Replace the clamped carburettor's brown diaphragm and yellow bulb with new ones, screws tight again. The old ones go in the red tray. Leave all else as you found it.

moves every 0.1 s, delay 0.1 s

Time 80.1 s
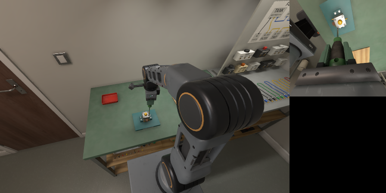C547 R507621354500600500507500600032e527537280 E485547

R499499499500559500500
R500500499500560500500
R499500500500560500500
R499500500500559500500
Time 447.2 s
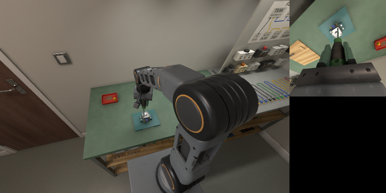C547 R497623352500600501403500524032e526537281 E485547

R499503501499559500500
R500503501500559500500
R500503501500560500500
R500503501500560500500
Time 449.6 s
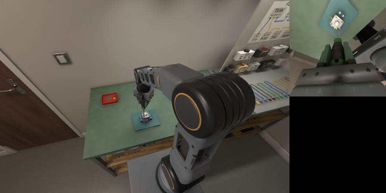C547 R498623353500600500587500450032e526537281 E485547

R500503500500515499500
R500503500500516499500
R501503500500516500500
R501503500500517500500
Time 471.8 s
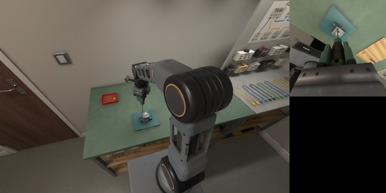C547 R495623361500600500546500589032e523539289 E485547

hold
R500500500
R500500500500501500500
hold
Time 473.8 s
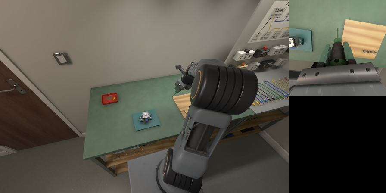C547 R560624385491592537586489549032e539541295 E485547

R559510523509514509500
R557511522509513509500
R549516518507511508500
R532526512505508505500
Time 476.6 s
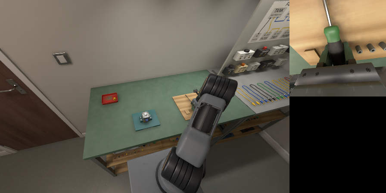C547 R599674378500600502598500522032e565569324 E485547

R500502499498499500512
hold
R499501499
R499501499498500499500
hold
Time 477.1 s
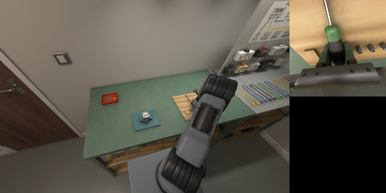C547 R599675378500600501598500522039e565569324 E485547

hold
R500495500
R500486501
R499474500
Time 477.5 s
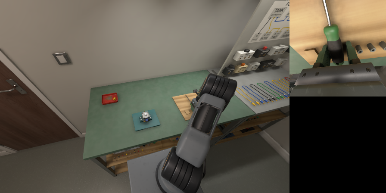C547 R599673378500600500598500522044e564569324 E485547

R499459498
R496449492
R489446482
R484450474
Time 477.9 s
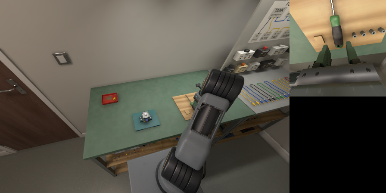C547 R597655375501600500597499522044e560560317 E485547

R481456470
R482464471
R486474478
R491484486
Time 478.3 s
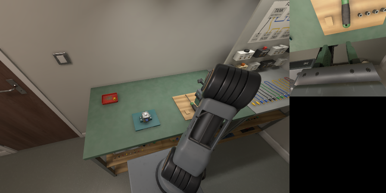C547 R589638363501600501598499522044e551547303 E485547

R496493494499500501500
hold
hold
hold
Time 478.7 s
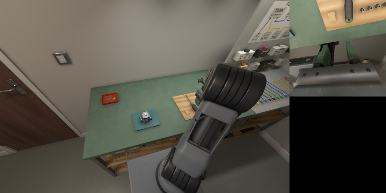C547 R588635361500600500597500522044e548544298 E485547

hold
hold
hold
hold
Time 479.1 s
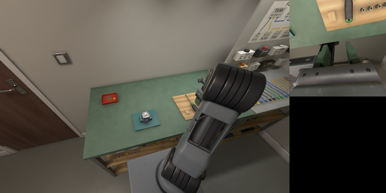C547 R588635361500600500598500522044e548544299 E485547

hold
hold
hold
hold
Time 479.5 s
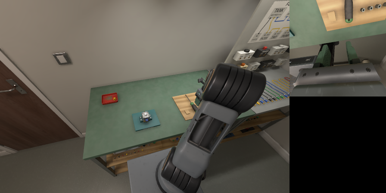C547 R588635361500600500598500522044e548544299 E485547

done
